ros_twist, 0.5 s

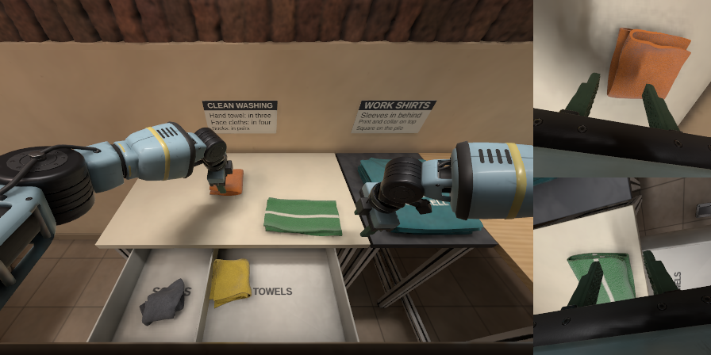R 464 -270 922, 18 1 -98, -98 1 -18, 55. L 648 152 897, 28 0 -96, 96 4 28, 58. Base. Head 0 44. Camera 139 -2 1411, 72 0 -69, 0 -100 0

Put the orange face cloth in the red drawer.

right_twist: {linear: {x: 0.000, y: -0.001, z: 0.000}, angular: {x: -0.01, y: 0.01, z: 0.01}}
right_gripper: {position: 0.055}
left_twist: {linear: {x: 0.019, y: 0.002, z: -0.029}, angular: {x: 0.00, y: -0.01, z: 0.02}}
left_gripper: {position: 0.058}
cmd_vel: {linear: {x: 0.000, y: 0.000}, angular: {z: 0.000}}
head: {pan: 0.00, tilt: 0.00}
